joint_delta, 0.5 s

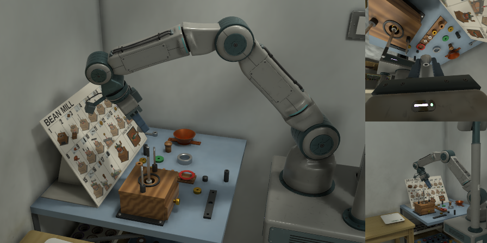R joints -17 36 -1 72 -12 98 -24, 552 98 214, -37 -33 -87, 66 -75 1, 29. Torso joints 432. Camera 169 1090 767, 23 -86 -46, -97 -26 1

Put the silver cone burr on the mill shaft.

R458530486422646578763472
